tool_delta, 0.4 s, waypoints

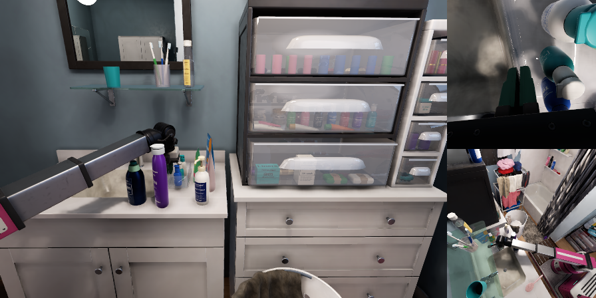R -238 422 985, 2 98 17, 100 -2 4, 2. Camera 494, 0 31 95, 100 -1 0

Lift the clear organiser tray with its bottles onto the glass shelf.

R508497454500500500498
